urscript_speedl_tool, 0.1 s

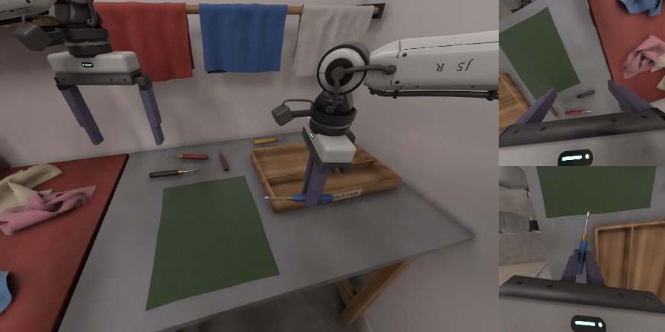R 132 314 308, 0 100 1, 0 -1 100, 18. L -271 213 390, 0 100 0, -100 0 0, 128. Base. Camera 412, 0 60 80, 100 0 0

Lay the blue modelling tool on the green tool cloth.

speedl(in_tool([0.000, 0.000, 0.000, 0.00, 0.00, 0.00]), a=5) # right
rq_move(227) # right
speedl(in_tool([0.002, 0.004, -0.004, 0.00, 0.00, 0.00]), a=5) # left
rq_move(0) # left
set_base([0.179, 0.002, 0.50])
